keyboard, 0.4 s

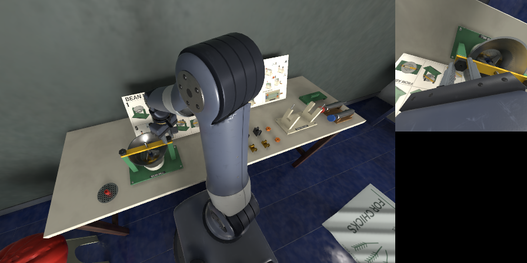R -134 549 390, 1 100 -1, -57 0 -82, 31. Base. Camera 742, 0 79 62, 100 0 0

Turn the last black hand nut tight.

> q44 z23
